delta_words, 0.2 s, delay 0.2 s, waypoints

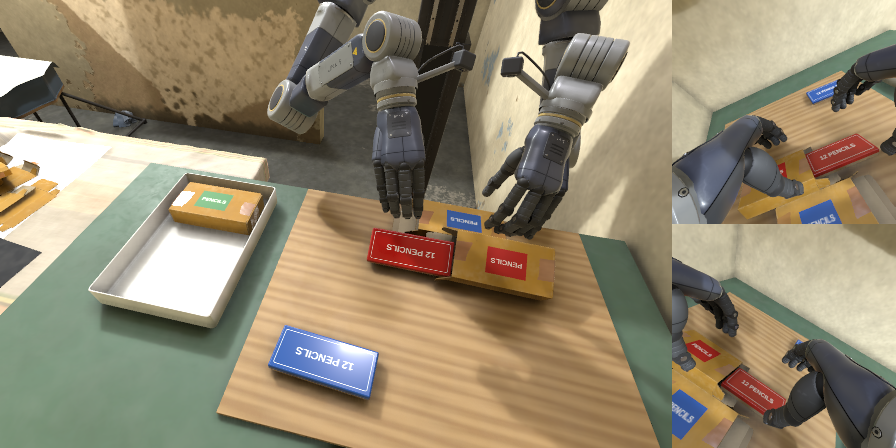R 139 369 415, 23 97 -6, -11 -4 -99, 77, tips 15 0 125, 20 92 126, 4 92 126, -13 93 122, -28 94 107. L 268 373 390, -29 96 7, 21 0 98, 66, tips 15 -6 126, 21 -86 126, 4 -89 125, -13 -90 121, -28 -103 103. Base. Camera 547, 2 74 68, 100 -3 0

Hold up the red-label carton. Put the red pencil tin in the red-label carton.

R left 1 down 3 near 1 tipaway 1 open 3t500499500i501502500m500501500r500502500l500502499 L right 2 down 2 near 2 tipaway 1 open 5t500502498i500496500m500500500r500499500l500505503 B500500500
